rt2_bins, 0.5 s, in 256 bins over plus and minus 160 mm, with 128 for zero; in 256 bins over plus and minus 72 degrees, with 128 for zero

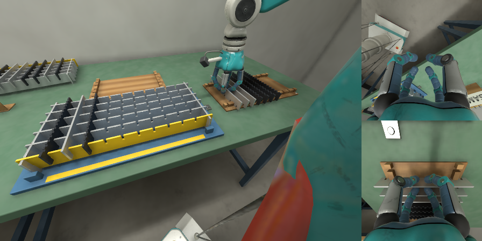R 320 -452 33, -3 -6 -100, 34 -94 4, 19, tips 0 -16 123, 16 0 123, 0 16 123, -16 0 123. L 381 370 165, 0 0 -100, 30 95 0, 27, tips 0 21 123, 20 0 123, 0 -20 123, -20 0 123. Base. Head -44 44. Camera 135 -57 268, 52 -50 -69, -70 -72 0

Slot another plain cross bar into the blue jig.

0 128 128 126 128 128 128 255 128 133 128 122 128 128 128 124 128 133 128 128 128 128 128 128 128 128 199 128 128 128 128 128 128 128 128 128 128 128 128 128 128 128 128 128
